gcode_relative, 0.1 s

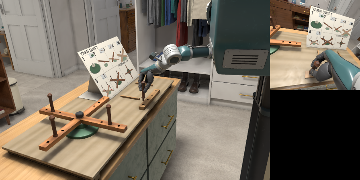R 382 -303 145, 23 29 -93, 79 -61 0, 6, tips 15 34 124, 24 54 125, 6 56 125, -9 40 60, -20 39 54. Base. Camera 169 756 619, 22 -89 -40, -98 -22 -4

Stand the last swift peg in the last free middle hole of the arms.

G91 G1 X0.0 Y0.0 Z0.0 A0.0 B0.0 C0.0 S0.0
